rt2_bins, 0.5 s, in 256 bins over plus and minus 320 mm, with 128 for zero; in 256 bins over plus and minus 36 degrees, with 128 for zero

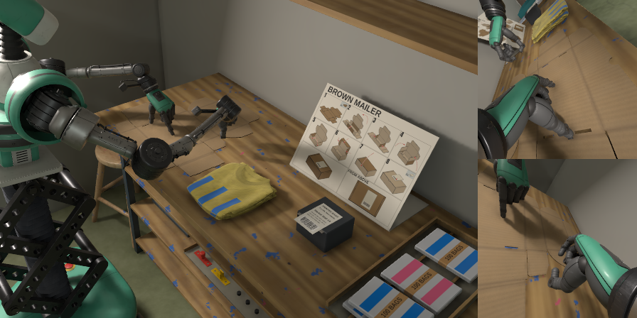R 620 -188 62, 9 15 -98, 54 82 18, 16, tips 17 25 107, 17 69 108, 6 43 74, -10 40 66, -22 38 60. L 506 40 12, 1 0 -100, -17 99 0, 74, tips 15 13 123, 16 -108 123, 6 -44 74, -10 -40 66, -22 -39 60. Base. Camera -304 -1476 1060, 50 65 -58, 79 -61 0

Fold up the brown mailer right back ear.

0 127 128 125 129 127 125 211 128 128 128 128 128 128 128 128 128 128 128 128 128 128 128 128 129 128 128 128 128 70 128 128 128 128 128 128 128 128 128 128 128 128 128 128 128 128 128 128
